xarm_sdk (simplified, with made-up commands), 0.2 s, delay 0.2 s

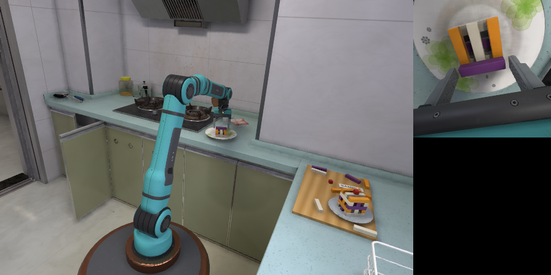R 802 -31 436, 0 0 -100, -41 91 0, 83. Base. Camera -697 -561 1030, 85 36 -39, 41 -91 6
arm.set_servo_cartesian([801.9, -30.7, 436.2, 179.8, -0.1, -155.9])
arm.set_gripper_position(644)
base.move(0.0, 0.0, 0.0)

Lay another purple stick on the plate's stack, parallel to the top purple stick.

arm.set_servo_cartesian([757.9, -35.4, 480.8, 179.8, -0.2, -167.4])
base.move(-0.1, 0.0, 0.0)
